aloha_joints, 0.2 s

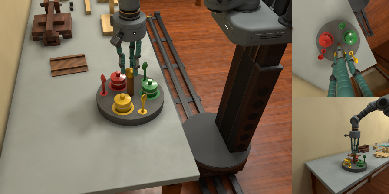R joints -27 0 36 90 -17 63 92, 560 253 1034, -1 0 -100, -99 -13 1, 33. Torso joints 849. Base. Camera 677 1046 1647, -16 -72 -68, -98 19 3
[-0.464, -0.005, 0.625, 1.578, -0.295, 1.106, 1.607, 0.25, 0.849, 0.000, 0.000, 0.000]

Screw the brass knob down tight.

[-0.469, 0.003, 0.625, 1.578, -0.294, 1.106, 1.649, 0.18, 0.849, 0.000, 0.000, 0.000]
